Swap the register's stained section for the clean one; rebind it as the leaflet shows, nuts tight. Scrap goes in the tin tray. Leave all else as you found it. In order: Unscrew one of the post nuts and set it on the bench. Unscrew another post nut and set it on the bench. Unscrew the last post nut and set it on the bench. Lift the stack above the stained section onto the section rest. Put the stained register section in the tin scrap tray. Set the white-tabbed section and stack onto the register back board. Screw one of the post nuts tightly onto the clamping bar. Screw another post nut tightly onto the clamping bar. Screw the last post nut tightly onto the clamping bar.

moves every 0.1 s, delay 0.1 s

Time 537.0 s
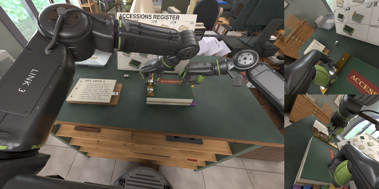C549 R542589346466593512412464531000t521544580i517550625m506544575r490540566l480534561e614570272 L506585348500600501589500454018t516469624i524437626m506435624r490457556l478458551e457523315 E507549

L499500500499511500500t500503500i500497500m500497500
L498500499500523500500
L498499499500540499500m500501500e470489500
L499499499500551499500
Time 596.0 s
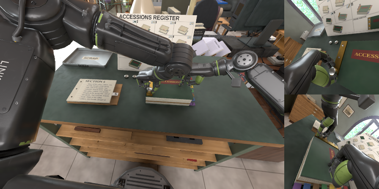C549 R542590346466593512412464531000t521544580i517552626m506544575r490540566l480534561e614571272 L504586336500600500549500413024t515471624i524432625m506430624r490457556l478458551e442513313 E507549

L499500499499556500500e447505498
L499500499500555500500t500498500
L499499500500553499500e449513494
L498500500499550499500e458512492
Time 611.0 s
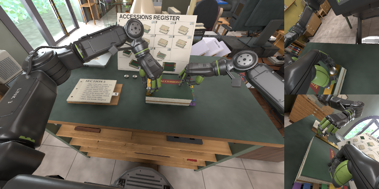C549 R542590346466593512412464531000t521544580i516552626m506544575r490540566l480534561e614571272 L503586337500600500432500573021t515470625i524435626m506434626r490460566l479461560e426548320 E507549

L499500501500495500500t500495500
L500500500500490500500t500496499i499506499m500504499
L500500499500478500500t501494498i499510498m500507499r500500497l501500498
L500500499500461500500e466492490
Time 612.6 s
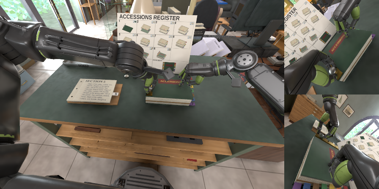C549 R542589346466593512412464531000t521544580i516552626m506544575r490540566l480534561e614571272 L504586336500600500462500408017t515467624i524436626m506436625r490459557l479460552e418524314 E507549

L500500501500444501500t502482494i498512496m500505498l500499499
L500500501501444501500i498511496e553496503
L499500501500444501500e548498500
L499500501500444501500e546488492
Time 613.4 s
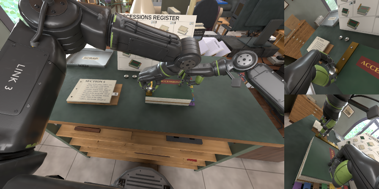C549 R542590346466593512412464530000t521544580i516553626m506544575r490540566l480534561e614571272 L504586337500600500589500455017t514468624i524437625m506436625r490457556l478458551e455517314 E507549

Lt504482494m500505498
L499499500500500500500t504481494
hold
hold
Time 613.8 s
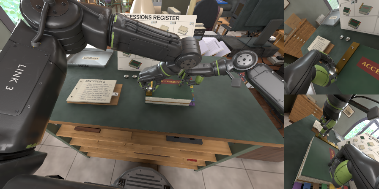C549 R542590346466593512412464530000t521544580i516552626m506544575r490540566l480534561e614571272 L504586337500600501589501455017t515468624i524437625m506436624r490457556l478458551e455517313 E507549

hold
L499499500500500500500
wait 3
L498499500500501500500t503485495i498509497m500504498
L498500500500503500500t501494498i499503499m500502499e499494497
L498499501499508500500t500501500i500499500m500499500e496492497
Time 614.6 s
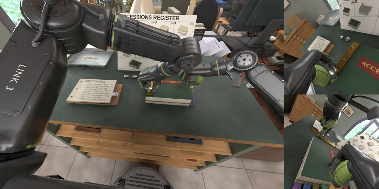C549 R542590346466593512412464530000t521544580i516552626m506544575r490540566l480534561e614571272 L504586337500600501588501453017t515469624i524437625m506436624r490457556l478458551e455516313 E507549

L498499500499517500500t500502500i500497500m500497500
L498500500500533499500t500503500i500495500m500495500
L499500500500548499500i500496500m500497500e466492499
L499499499500554500500i500498500m500499500
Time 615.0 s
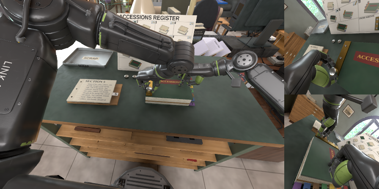C549 R542590346466593512412464530000t521544580i516552626m506544575r490540566l480534561e614571272 L504586337500600500558500419026t516472624i524432625m506432624r490457556l478458551e446513313 E507549

L498499499500555500500m500501500e451499498
L499500499499555499500
L499500499499556499500t500502500r500502503l500501501e446511496
L499500500500554499500m500500501r500502506l501502505
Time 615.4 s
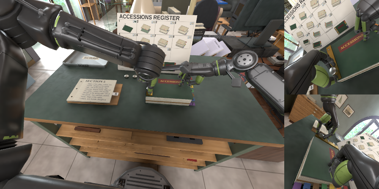C549 R542590346466593512412464531000t521544580i516552626m506544575r490540566l480534561e614571272 L504586336499600500479499402026t516473624i524432625m506433624r490458557l478459551e425515312 E507549

L499499500500550499500m500499501r500502506l500501504
L499499500500544499500i499500500r500500503l500501503e468516494
L499499501500540499500r500500502l500500502
L500499501499537499500r500500502
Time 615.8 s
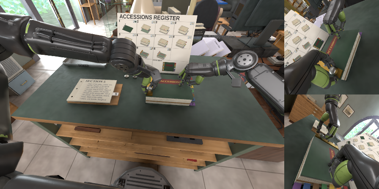C549 R543589346466593512412464531000t521544580i516552626m506544575r490540566l480534561e614571272 L503586336499600501422500438028t515474624i524432625m506432625r490459562l478460556e410522310 E507549

L500499501499536499500l501500502
L500499501500536499500r500500502e493535508
L499499501500536500500r500500502l500500502e500545512
L499500501500540500500r500500502l500500502e510550514
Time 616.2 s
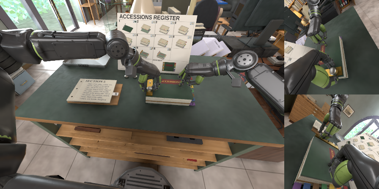C549 R542590346466593512412464531000t521544580i517552626m506544575r490540566l480534561e614571272 L503586337500600500401500486028t515474624i523432625m506432625r490460565l479460558e408536313 E507549

L499500501500548500500
L499500502500553500500
L500499502501555500500
L500499501500545500500
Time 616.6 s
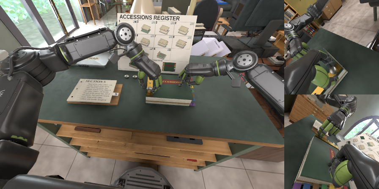C549 R542590346466593512412464531000t521544580i517552626m506544575r490540566l480534561e614571271 L503586337500600500418500558028t515474624i523431625m506432626r490460566l478460559e421549319 E507549

L500499500500523500500i500501500
hold
L499500499501501500500
hold
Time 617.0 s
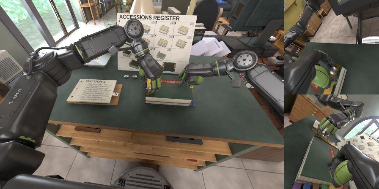C549 R542590346466593512412464531000t521544580i516552626m506544575r490540566l480534561e614571271 L503586337500600500432500573028t515474624i523432625m506431626r490460566l478460559e426549320 E507549

L499499500
Lt500495500i500505500m500506500
L499500500500499501500m500503500
L500500500i500503500m500501499
L499500500500499500500t499496500i500499500
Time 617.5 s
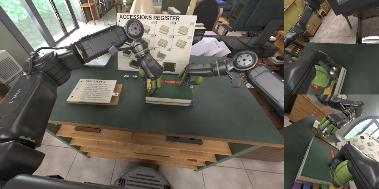C549 R542590346466593512412464531000t521544580i516552626m506544575r490540566l480534561e614571272 L503586337500600500432500573022t516470624i524435626m506433626r490460566l478460559e426549320 E507549

L499500500500495500500
L499499500500489500500t500496500
L500499499500478500500t501500500i500502500
L500500499500461500500t501494498i499505499m500504499r500500499e466493490
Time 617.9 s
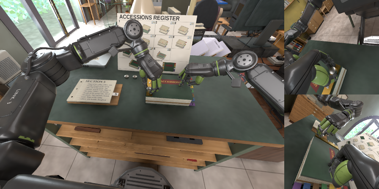C549 R542590346466593512412464531000t521544580i516552626m506544575r490540566l480534561e614571271 L503586337499600500423499564021t515468625i524433626m506432625r490460566l478460559e422549319 E507549

L499500498500451500500t501487496i499509498m500507498r500500497l501500498
L499499498500451499500t502482493i498511496m500508497e467480486
L500499498501454499500t503483494r500500497l501500497
L501499499501457499500t504483494m499508497r500500497
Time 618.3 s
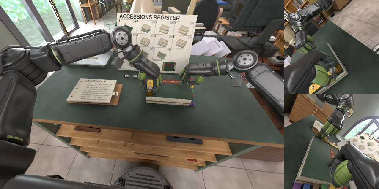C549 R543590346466593512412464531000t521544580i517552626m506544575r490540566l480534561e614571271 L503586337499600500400499501017t514466624i524435625m506434625r490460563l479460557e408541314 E507549

L501498499500459499500i499511497r500500497l500500498e495475493
L501498499500460500500m500507498r500500497l500500498
L501499500500460500500m500506498r500500497l500500498e511474499
L501499500500460500500
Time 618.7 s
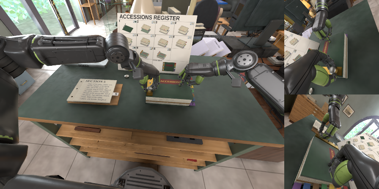C549 R543590346466593512412464531000t521544580i517552626m506544575r490540566l480534561e614571272 L503586337500600500417500444016t514466624i525435625m506435624r490460560l479460555e408531312 E507549

L501499500500457500500r500499497l500499498
L501499500500450500500e538482508
L501499501500446500500
L501499502500443501500r499499499l500499499
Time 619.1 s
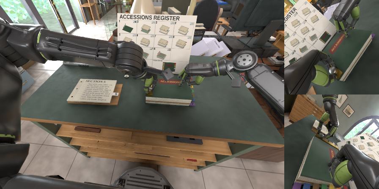C549 R543590346466593512412464531000t521544580i517552626m506544575r490540566l480534561e614571272 L504586336501600500472500404016t514466624i525435625m506435624r490459557l479459552e423524315 E507549

L501499502500444501500e555491506
L500499502500444501500
L499499502500443501500t504482494r500498499e551495499
L499499501500443501500e550483490
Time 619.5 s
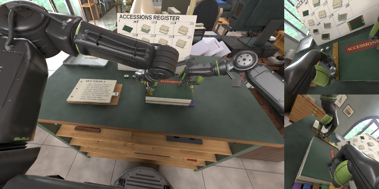C549 R542590346466593512412464531000t521544580i516553626m506544575r490540566l480534561e614571272 L504586336501600500552500415016t514467624i525436625m506436624r490458556l478459552e445521317 E507549

L499498501500452501500e541480487
L498497501500473501500e523486490
L498496501t505481493
L498496501499498500500
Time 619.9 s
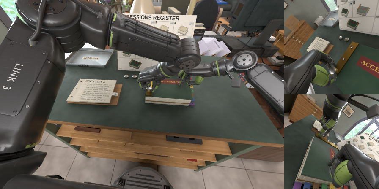C549 R542590346466593512412464531000t521544580i516553626m506544575r490540566l480534561e614571272 L504586337500600501589501454016t514467624i525436625m506436624r490457556l478458551e455515312 E507549

hold
hold
L499499500500500500500
hold
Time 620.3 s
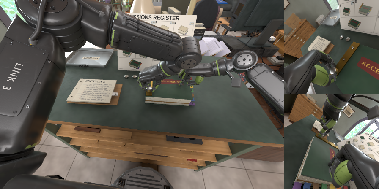C549 R542590346466593512412464530000t521544580i516553626m506544575r490540566l480534561e614571272 L504586337500600501589500454016t514467624i525436625m506436624r490457556l478458551e456515312 E507549

L499499500
hold
L499499500500500500500t505482494i497510497
hold
hold
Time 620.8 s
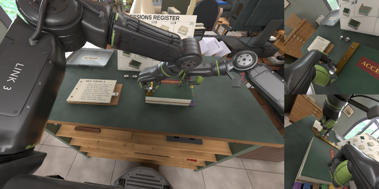C549 R542590346466593512412464531000t521544580i516553626m506544575r490540566l480534561e614571272 L504586337500600502589501454016t515467624i524436625m506436624r490457556l478458551e456515312 E507549

hold
L498498501499500500500t504485496i499508498m500503499
L498497501498502500500t501494498i500503499m500501499
L498497501499508500500t500501500i500499500m500499500
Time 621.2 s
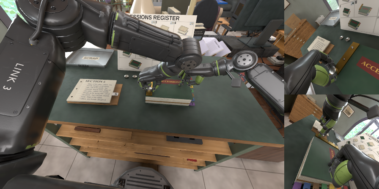C549 R542590346466593512412464531000t521544580i516553626m506544575r490540566l480534561e614571272 L504586337500600501589501454017t515468624i523435626m506436624r490457556l478458551e455515313 E507549

L498497500500516500500t500503500i500497500m500497500
L498498500500532500500i500496500m500496500
L498500500499548500500t500501499e465491499
L498500499499555500500i500499500m500501500
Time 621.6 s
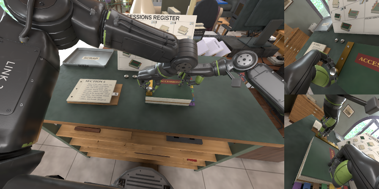C549 R542590346466593512412464530000t521544580i516553626m506544575r490540566l480534561e614571272 L504585337500600501566501425025t515472624i523432625m506433624r490457556l478458551e446513312 E507549

L498500499499556500500m500502500
L499500499499556499500e446506498
L499501499499556499500
L499500499500553499500e449515494
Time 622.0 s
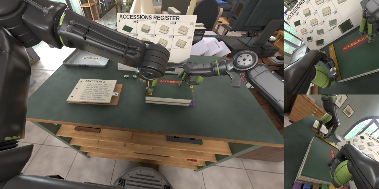C549 R542590346466593512412464531000t521544580i516552626m506544575r490540566l480534561e614571272 L504585337499600500500500400025t515472624i523432625m506434624r490457556l478458551e430513312 E507549

L499501499500550499500t500502501m500499501r500501502l500501503e458512492
L499500500499545499500r500502506
L499499501499540499500
L500500500500537499500r500501504l500500502e484517500
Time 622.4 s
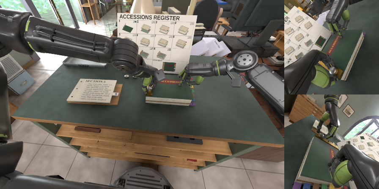C549 R543590346466593512412464531000t521544580i516552626m506544575r490540566l480534561e614571272 L503585337499600500427499432027t515474624i523432625m506433625r490459560l478459554e410521309 E507549

L500500500500536499500m501499500e488526504
L500499501500537499500r500500502l500500502e493542510
L499499501500538500500e500550513
L499500502500542500500r500500502l501500502e512553515
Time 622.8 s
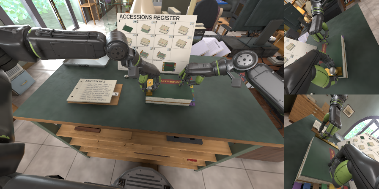C549 R542590346466593512412464531000t521544580i516552626m506544575r490540566l480534561e614571272 L503585337500600500402500480027t515474625i523432625m507432625r490459563l478460556e408537313 E507549

L499500501500548500500e524544515
L499500501500553500500
L500499501500555500500r500501501l500501501
L500499501500543500500
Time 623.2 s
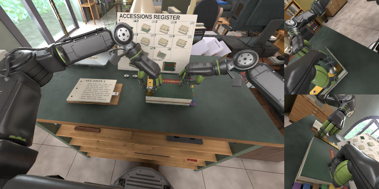C549 R542589346466593512412464531000t521544580i517552626m506544575r490540566l480534561e614570272 L503585337500600500414500550028t515474625i523432626m507431625r490459564l479460558e422549319 E507549

L500500500500522500500m499501500
Ll501501501
hold
hold
